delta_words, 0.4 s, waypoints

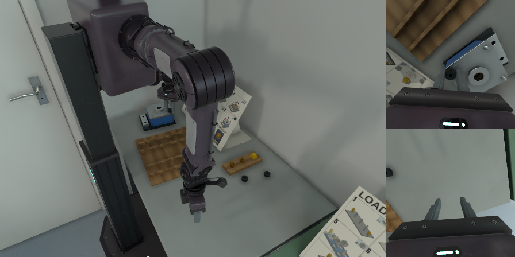R -7 755 508, 0 100 0, 18 0 -98, 48. L -138 749 1138, 0 100 0, -92 0 38, 26. Base. Camera 1590, -1 61 79, 100 2 0

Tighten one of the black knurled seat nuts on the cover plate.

R right 0 L right 0 cw 46 close 26 B500500500
